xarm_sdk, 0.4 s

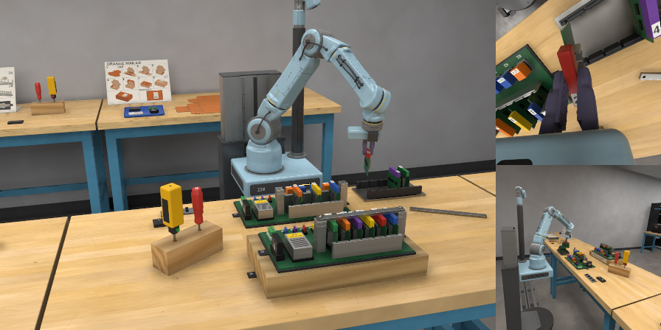R 446 268 166, -20 6 -98, 32 95 0, 11. Base. Camera 1901 -507 686, -92 22 -33, 24 97 -2
arm.set_servo_cartesian([446.4, 268.4, 166.0, -179.8, -12.0, 161.1])
arm.set_gripper_position(126)
base.move(0.0, 0.0, 0.0)

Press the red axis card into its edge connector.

arm.set_servo_cartesian([459.7, 234.8, 190.3, -179.8, -12.0, 132.4])
arm.set_gripper_position(0)
